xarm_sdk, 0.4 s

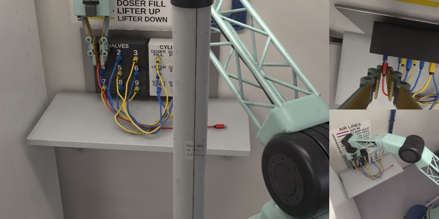R 894 575 193, 4 0 -100, 1 -100 0, 13. Camera -681 174 856, 87 10 -48, 11 -99 -1
arm.set_servo_cartesian([893.8, 574.8, 193.2, -180.0, -2.4, 0.5])
arm.set_gripper_position(63)

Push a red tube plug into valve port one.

arm.set_servo_cartesian([897.0, 574.9, 191.2, -180.0, -2.9, -0.5])
arm.set_gripper_position(33)
